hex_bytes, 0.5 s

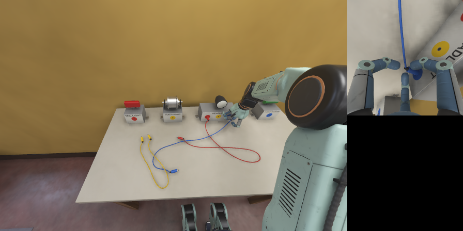R 355 541 470, -2 98 19, -7 -19 98, 24, tips 0 -20 132, 17 10 133, -17 10 132. Base. Head -2 46. Camera 582, 0 72 69, 100 0 0

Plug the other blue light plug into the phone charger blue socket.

8F6746658800800800C678007CC80082B8197FE7DD819800800800800800800
